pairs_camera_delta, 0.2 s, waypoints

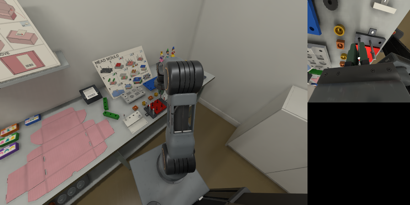R 56 -79 758, 0 65 76, 89 35 -30, 9. Base. Head -27 49. Camera 611, 0 -65 -76

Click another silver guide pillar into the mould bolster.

position x=+0 y=+3 z=+3 grip=-9
